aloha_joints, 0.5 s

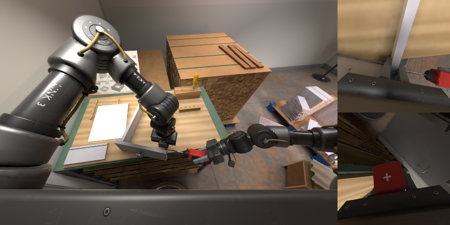R joints 62 59 -105 128 -24 4 -104, 293 -135 939, -14 81 -56, -86 18 47, 42. L joints 105 -8 -125 120 -51 -4 21, 349 19 955, 0 0 -100, -19 -98 0, 15. Torso joints 825. Base. Head 0 52. Camera 126 0 1514, 61 0 -79, 0 -100 0
[1.832, -0.144, -2.176, 2.097, -0.883, -0.068, 0.369, 0.13, 1.076, 1.028, -1.824, 2.241, -0.422, 0.072, -1.809, 0.38, 0.825, 0.000, 0.000, 0.000, 0.000, 0.909]

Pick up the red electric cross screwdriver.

[1.831, -0.145, -2.175, 2.098, -0.883, -0.075, 0.374, 0.00, 1.074, 1.010, -1.820, 2.242, -0.421, 0.060, -1.799, 0.29, 0.825, 0.000, 0.000, 0.000, 0.000, 0.909]
